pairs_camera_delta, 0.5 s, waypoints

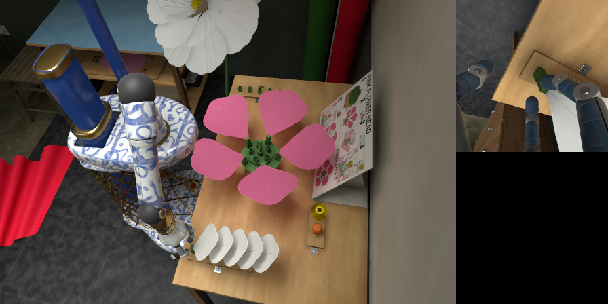R -144 308 1142, 26 58 77, 94 4 -34, 52, tips 0 -60 146, 18 11 147, -18 10 147. Base. Camera 1933, -11 -56 -82

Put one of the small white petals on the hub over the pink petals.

position x=+17 y=+10 z=+14 rotation rx=+0.0 ry=+0.1 rz=+0.0 grip=+1 thumb thumb_x=+0 thumb_y=+0 thumb_z=+0 index index_x=+0 index_y=+0 index_z=+0 middle middle_x=+0 middle_y=+0 middle_z=+0 | base forward=+0 left=+0 turn_left=+0.0
